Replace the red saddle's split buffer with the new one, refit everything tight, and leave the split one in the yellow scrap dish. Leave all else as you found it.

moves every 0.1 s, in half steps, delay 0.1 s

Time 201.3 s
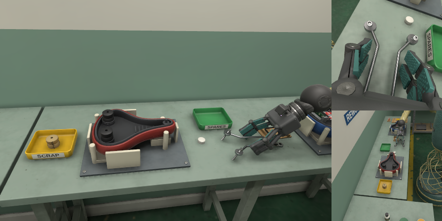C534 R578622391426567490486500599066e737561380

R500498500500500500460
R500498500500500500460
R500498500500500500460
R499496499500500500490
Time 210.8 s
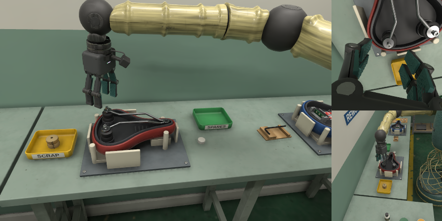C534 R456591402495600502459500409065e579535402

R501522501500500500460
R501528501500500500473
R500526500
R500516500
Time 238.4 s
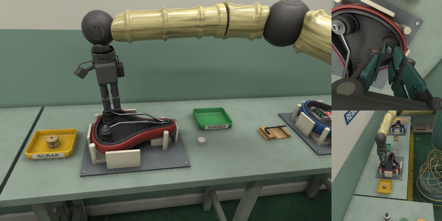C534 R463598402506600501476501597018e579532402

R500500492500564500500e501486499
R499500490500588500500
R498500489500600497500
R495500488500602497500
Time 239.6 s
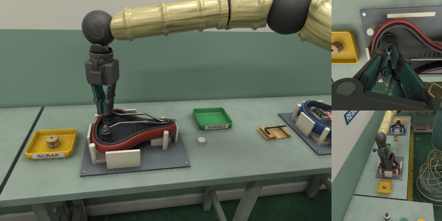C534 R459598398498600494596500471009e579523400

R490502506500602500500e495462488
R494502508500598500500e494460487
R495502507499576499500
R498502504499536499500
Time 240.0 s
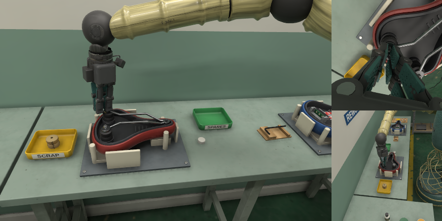C534 R456598399494600497546500411008e577515397

R500502500500510500500
hold
hold
R501502499500498500526
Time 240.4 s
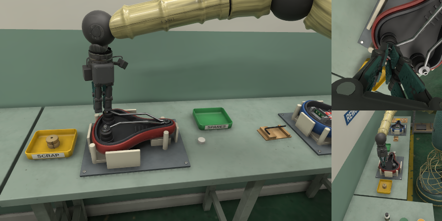C534 R456598399494600497542500409008e577514397

hold
R500502500
hold
R501494499500498500500
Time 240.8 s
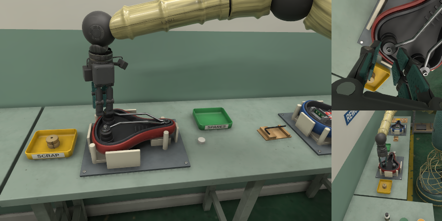C534 R456598399494600497543500410034e577515397

R501484499500492500500
R503480495500474500500
R504480486500448500500
R507484481501424501500
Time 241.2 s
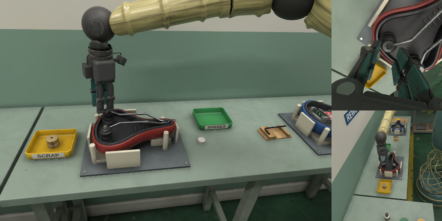C534 R457595398495600496556500417034e578514397

R511490479501406501500
R514496480500396500500
R514500482500394500500
R514498482501394501500
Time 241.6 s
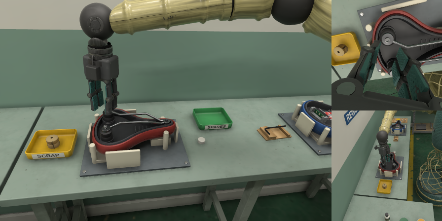C534 R459593394499600494597500475034e579517399

R515498484501394501500
R515498487499394501500
R513500491499392501500
R510498494501392501500
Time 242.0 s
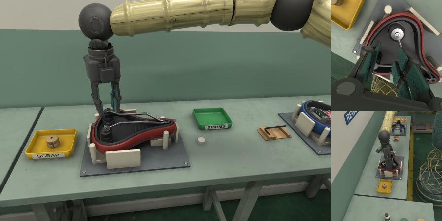C534 R463593391503600494584500554034e580521400

R510498494501394501500
R509498495500394500500
R504498496500394500500
R503498497501392501500
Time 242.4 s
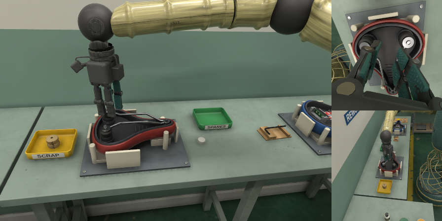C534 R465592390506600499518500598034e580524401

R500498497501392501500
R497498497500394500500
R495498494500396500500
R493498493501396501500
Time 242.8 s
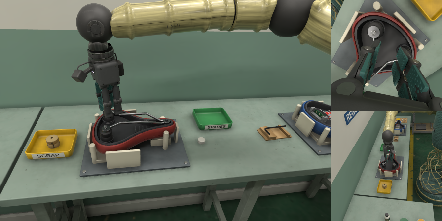C534 R464592389505600503441500581034e580525401

R493498493500398503500
R491498490499398501500
R489498488500398500500
R490498485501398501500
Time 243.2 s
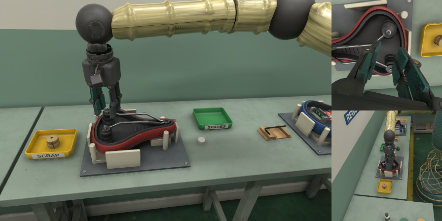C534 R462592387501600506400500505034e580527402

R493496483501398501500
R494496481501398501500e504518504
R491498478501398501500
R493500477500400500500
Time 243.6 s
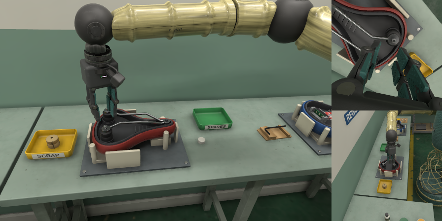C534 R461591383496600505420500440034e581530402

R496498477500404500500
R497498481499424501500
R499498487499448501500
R499500493500474500500
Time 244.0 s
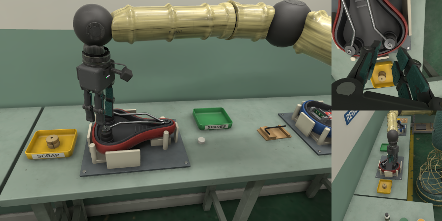C534 R459591379494600501471500404034e580532402

R500500497
hold
R500500500500500500500
hold
R500500500500500500487
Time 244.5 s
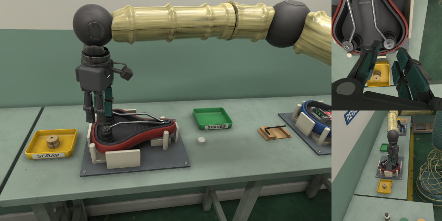C534 R459591378494600501478500402034e580533402

R501506499
R501514499
R500522500
R497526500
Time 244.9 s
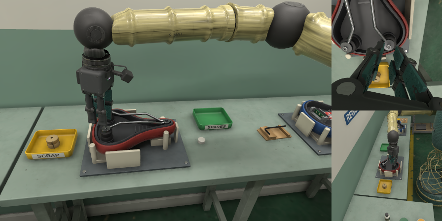C534 R460593378494600501478500402021e580533403

R499522499501500501500
R500514500
hold
hold
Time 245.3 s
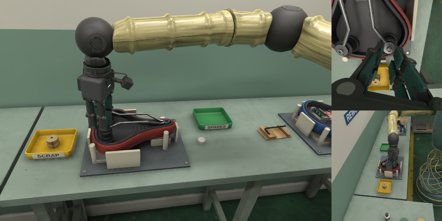C534 R459597378494600502478500402021e580536403

hold
R501500501500518500479
R501500504499542499500
R504502507499568499500e503498500
R506502510500588500500e500494500
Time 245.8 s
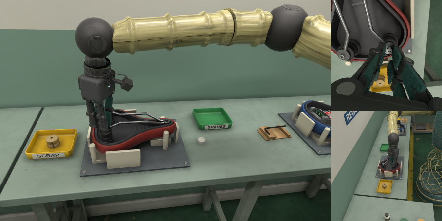C534 R460597379494600502464500407009e580535403

R508502509500598500500e503490500
R509504508500600497500e497488497
R511504506500600497500e497488497
R512504505500600497500e501490499
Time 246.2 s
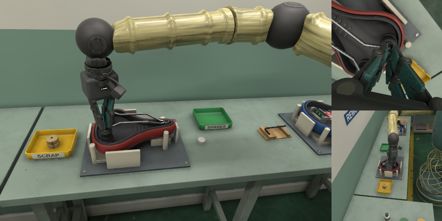C534 R461597380497600505411500454008e580533402

R513504502499600499500e499492499
R513504499500600497500e501492499
R514504498500600497500e499492499
R513504496500600497500e499492499
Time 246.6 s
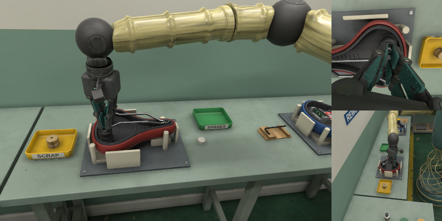C534 R463597381501600505404499528008e580531402

R512504492500600497500e499496499
R510504491500600497500
R508504491500600497500
R506504489499600499500
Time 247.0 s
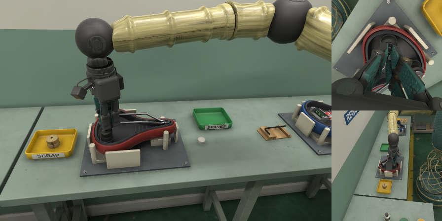C534 R466598379504600503451499587008e580530402

R503504489499600499500
R501504489497600497500
R498504489499600496500
R496504490500600497500
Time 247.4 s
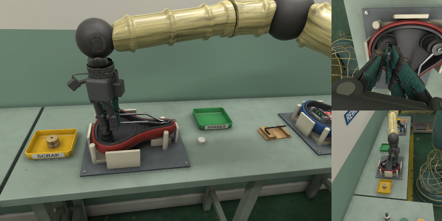C534 R466598377505600498525500597008e580527402

R495504491499600499500e503494500
R493504493499600499500e499494499
R492504494499602499500e497488497
R490504495499602499500
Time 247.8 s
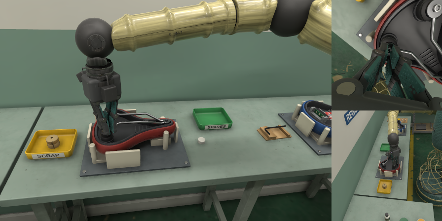C534 R464598375502600495590501544008e580524401

R490504498499600499500
R490504501497600497500
R491504502497600497500
R491504505499602499500
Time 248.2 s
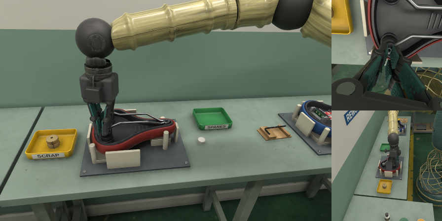C534 R462597374498600494597501478008e579520400

R493506507500600497500e496474490
R497506505500570497500e496486493
R500506503500530500500
R501504501500506500500
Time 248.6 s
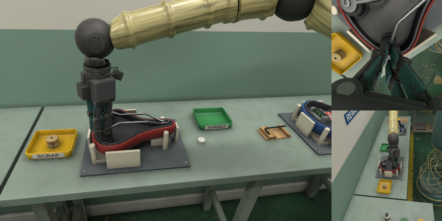C534 R460597375495600496562500421008e578515398

hold
hold
R501500499
R501494499
R501492499
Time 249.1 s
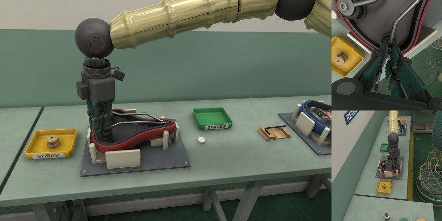C534 R460597376495600497559500420008e579514398

hold
hold
hold
R501498499500484500510
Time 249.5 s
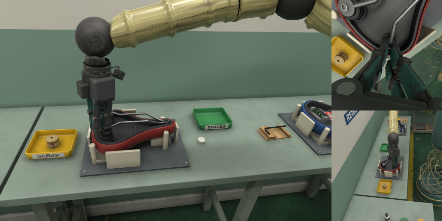C534 R460597376495600496560500420008e579514398

R503498497500462500500
R506500495501436501500
R510506494501412501500
R512506495500402500500
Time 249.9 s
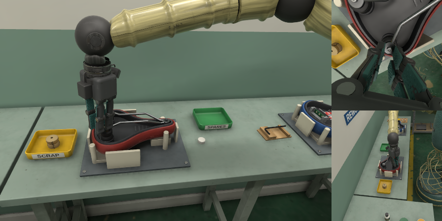C534 R461596375496600495580500440018e579516399

R511502498500400500500
R513500499501400501500
R511500501501400501500
R511500503501400501500
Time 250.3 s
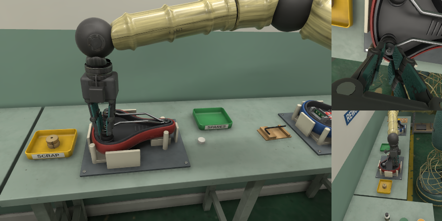C534 R463597374500600494599500511018e580522400

R510502505500400500500
R507500507500400500500
R505498509501400501500
R505500509501400501500
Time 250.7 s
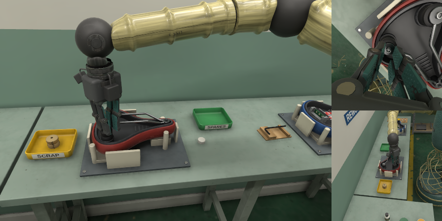C534 R465597376505600496563500577018e580526401

R505502512500400500500
R502500511500400500500
R499500511501400501500
R495498510501400501500e500516503
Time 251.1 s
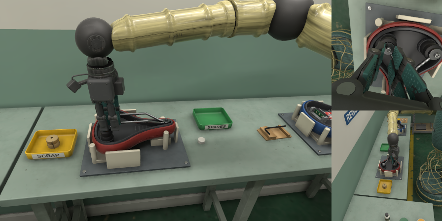C534 R466597378506600500492500600018e580528402

R492498509501400501500
R492502509500400500500
R493502507500402500500
R490500504501402501500
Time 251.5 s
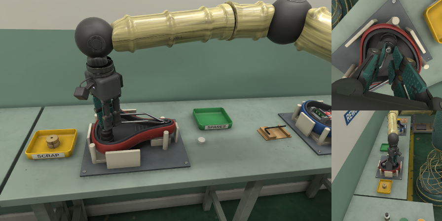C534 R465597380504600505425500566018e580530402

R489498502501400501500
R487498501501400501500
R489500499501400501500
R490500498500400500500
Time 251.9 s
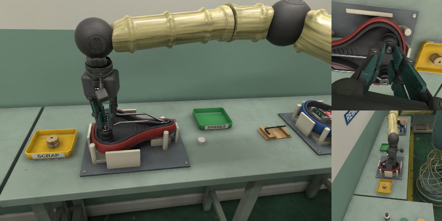C534 R462597381499600506400500496018e580532402

R490500495500400500500
R491500492500400503500e504522504
R494502490500400503500
R495502491501402501500
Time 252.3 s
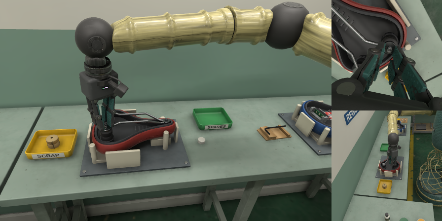C534 R460597380495600504431500427018e580535403

R496500490501404501500
R496502490500428500500
R499502496500468500500
hold
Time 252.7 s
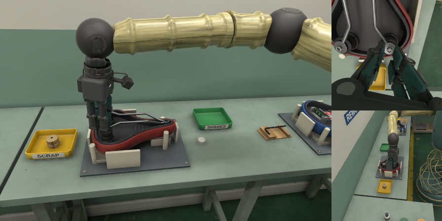C534 R459598378494600500491500400018e580537403

hold
R501500501500518500482
R501500504500538500500
R502500509500564497500
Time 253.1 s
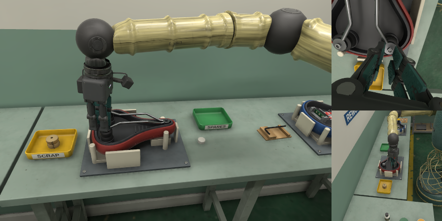C534 R459598378493600500489500401017e581537403

R504500510500588497500e501492499
R506500510500598500500
R508498509500600500500
R511498509499600499500
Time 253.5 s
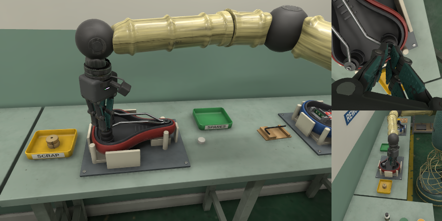C534 R460598380495600504434500424009e580535403

R512498505499600499500
R513500502500600497500e501492499
R513500499500600497500e499498499
R513500499499600499500e499492499
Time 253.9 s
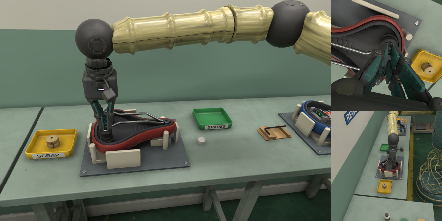C534 R462598381499600506400499491009e580533402

R513500496499600499500e499490499
R512498495500600497500e501492499
R510498494500600497500
R509498492499600499500
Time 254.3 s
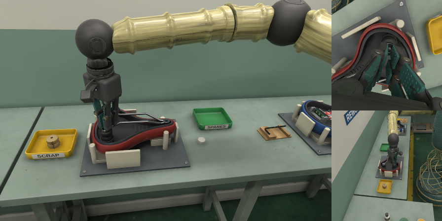C534 R465598380503600505422500563009e580531402

R506500489499600499500
R505500488499600499500
R503500489499600499500
R501498489499600499500e500498500
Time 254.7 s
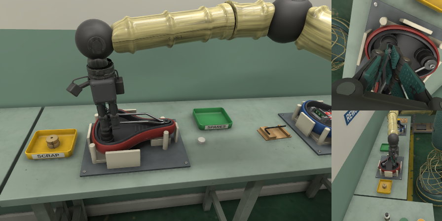C534 R466598378505600501488500599009e580529402

R498498489499600499500
R496500490499600499500
R495500491499600499500
R493500493499600499500
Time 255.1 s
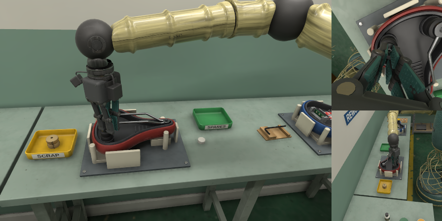C534 R465598376504600497560500580009e580527402

R492500494499602499500
R490500495497602497500
R490500498497600497500e500490497
R490500501497600500500e500486497
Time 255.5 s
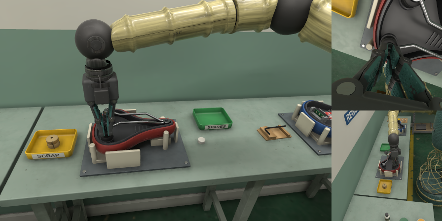C534 R463598374501600495599500516008e579523400

R491500502499602501500e499478496
R491500505499600501500
R493500507497598500500
R494500505497572500500
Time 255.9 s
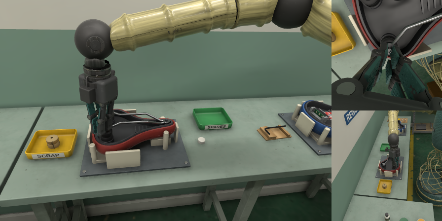C534 R460598375496600496577500436008e579517399

R498500504500532500500
hold
hold
R501500499500484500510
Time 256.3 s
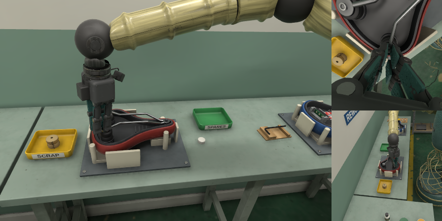C534 R460598375495600496560500420008e578516398

R504498496500462500500
R507496496500434503500
R509496495500412503500
R512496495500402500500
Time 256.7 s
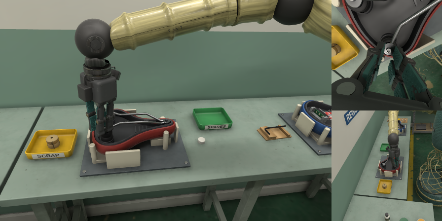C534 R461598375496600495580500440019e579518399

R510498496500400500500
R510500499501400501500
R511500501501400501500
R513500502500400500500
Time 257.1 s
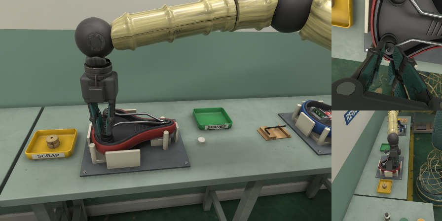C534 R463597374501600494598500521019e580524401

R510500505500400500500e501522504
R508498509501400501500e501520504
R508500509501400501500
R505500509500400500500
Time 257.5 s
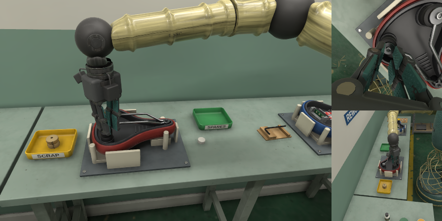C534 R465597376504600496564500577019e580527401

R501500510500400500500
R499500511501400501500
R499500511501400501500
R498500510500400500500
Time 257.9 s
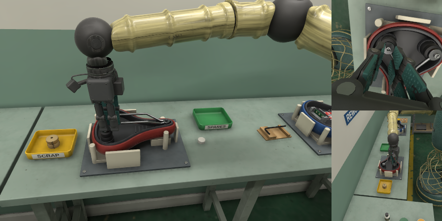C534 R466597378506600501492500600019e580529402

R495500510500400500500
R492500509501400501500
R491500508501400501500
R490500504500400500500
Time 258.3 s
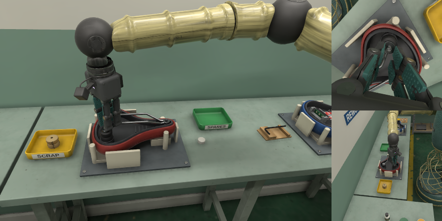C534 R465597380504600505425500566019e580530402

R489500502500400500500
R487500501500400503500e504518504
R489498499500400503500
R490500498501400501500
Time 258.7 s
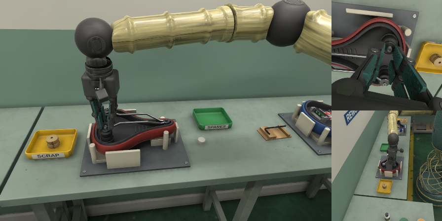C534 R462597381499600506400500496019e580533402

R489500494501400501500
R491500492501400501500
R492500491501400501500
R494502490501402501500
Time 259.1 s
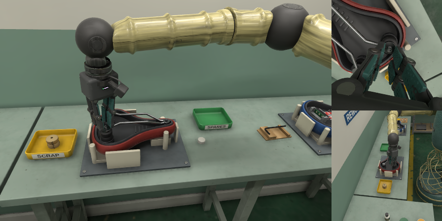C534 R460597380495600504431500427019e581535403

R496504490500404500500
R499502493500430500500e501514501
R500500494500470500500
R500500497
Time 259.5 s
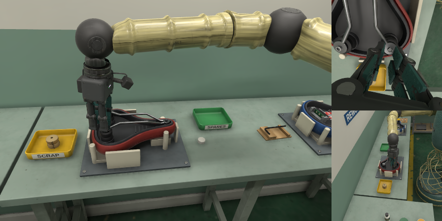C534 R459598378494600500491500400019e580537403

hold
R500500500500500500481
R501500501500510500500
R501500504500526500500
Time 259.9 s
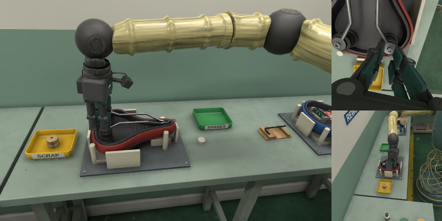C534 R459598378494600500494500400018e580538403

R502500506500552500500
R504500510500580500500
R506500510499596499500e496492498
R508500509500600497500e499496499
